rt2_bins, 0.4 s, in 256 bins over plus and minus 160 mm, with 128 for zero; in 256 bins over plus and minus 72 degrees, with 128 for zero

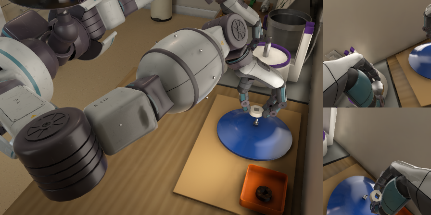R 774 17 123, 0 0 -100, 97 24 0, 30, tips 21 32 153, 30 83 154, 5 81 154. L 669 278 156, 0 0 -100, -98 -18 0, 39, tips 21 -28 153, 30 -86 155, 6 -87 155. Base. Camera 785 -699 676, -29 71 -64, 93 38 -1

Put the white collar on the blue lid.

0 128 122 128 128 128 128 223 128 128 128 128 128 128 128 128 128 128 122 128 128 128 128 204 128 128 128 128 128 128 128 128 128 128 132 128
